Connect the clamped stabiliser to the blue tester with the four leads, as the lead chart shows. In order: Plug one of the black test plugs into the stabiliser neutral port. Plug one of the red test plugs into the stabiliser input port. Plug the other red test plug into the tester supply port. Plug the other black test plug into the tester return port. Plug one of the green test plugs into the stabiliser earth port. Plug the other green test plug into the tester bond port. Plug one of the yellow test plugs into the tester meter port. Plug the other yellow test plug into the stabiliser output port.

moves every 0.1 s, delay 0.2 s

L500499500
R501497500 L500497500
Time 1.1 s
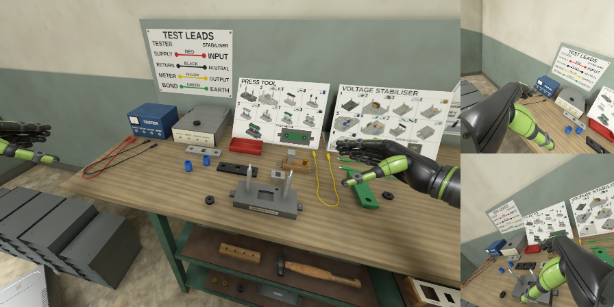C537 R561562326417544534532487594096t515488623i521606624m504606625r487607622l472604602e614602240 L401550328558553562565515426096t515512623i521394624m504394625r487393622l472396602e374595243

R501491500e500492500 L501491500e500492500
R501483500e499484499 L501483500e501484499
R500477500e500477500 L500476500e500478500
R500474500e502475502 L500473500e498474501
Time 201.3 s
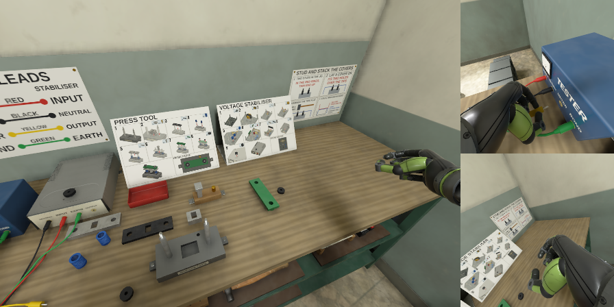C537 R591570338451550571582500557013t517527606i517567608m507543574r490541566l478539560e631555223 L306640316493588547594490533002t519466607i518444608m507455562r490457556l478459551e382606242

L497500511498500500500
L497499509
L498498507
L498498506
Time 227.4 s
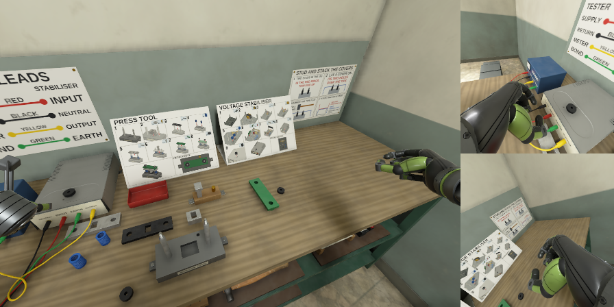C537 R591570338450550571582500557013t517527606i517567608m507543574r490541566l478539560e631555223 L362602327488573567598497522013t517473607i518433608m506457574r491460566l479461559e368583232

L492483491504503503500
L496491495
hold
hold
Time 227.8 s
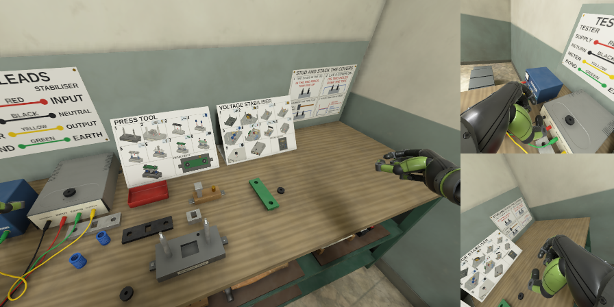C537 R591570338450550571582500557013t517527606i517567608m507543574r490541566l478539560e631555223 L357592322488567573599500516013t517473607i518433608m506457574r491460566l479461559e372590222

hold
hold
hold
L500499501
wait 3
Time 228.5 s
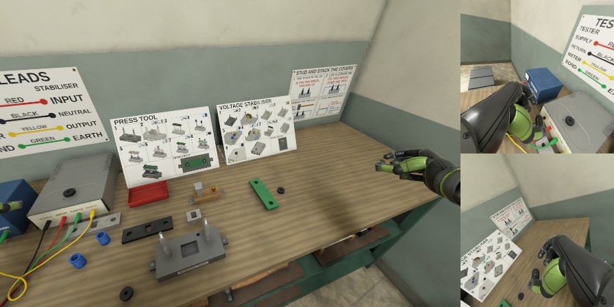C537 R591570338451550571582500557013t517527606i517567608m507543574r490541566l478539560e631555223 L357592322488567573599500516013t517473607i518433608m506457574r491460566l479461559e372590221

hold
hold
hold
hold
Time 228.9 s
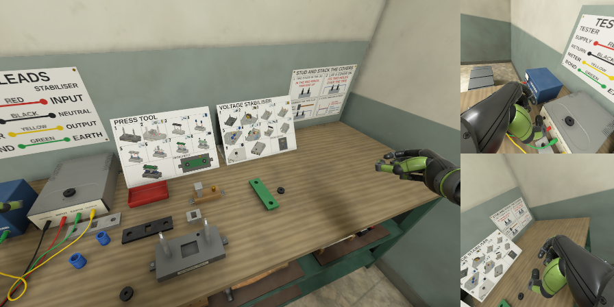C537 R591570338451550571582500557013t517527606i517567608m507543574r490541566l478539560e631555223 L357592322488567573599500516013t517473607i518433608m506457574r491460566l479461559e372590222

hold
hold
hold
hold
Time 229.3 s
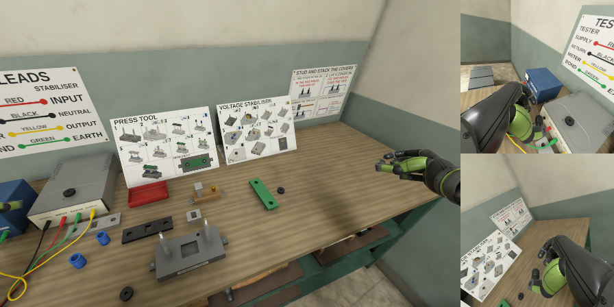C537 R591570338451550571582500557013t517527606i517567608m507543574r490541566l478539560e631555223 L357592322488567573599500516013t517473607i518433608m506457574r491460566l479461559e372590222

done
